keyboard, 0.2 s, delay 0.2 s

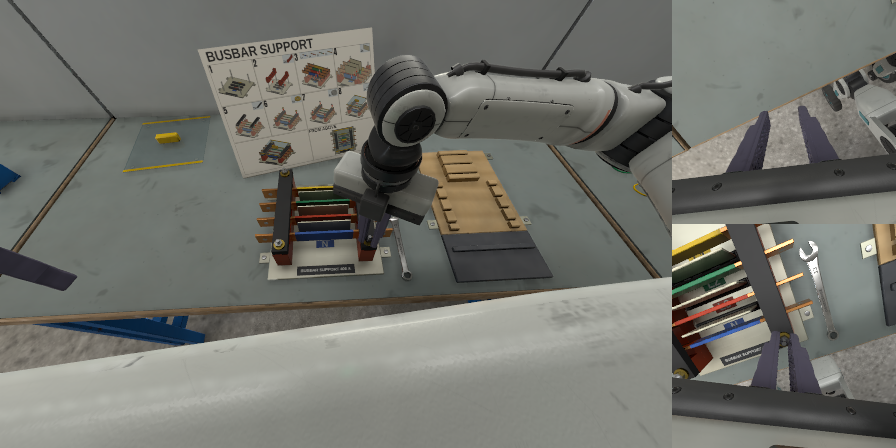R 64 384 211, 0 100 0, 90 0 -43, 13. L -419 326 115, 0 100 0, 97 0 -26, 41. Base. Camera 466, 0 85 53, 100 0 0

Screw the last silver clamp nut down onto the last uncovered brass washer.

R> e25
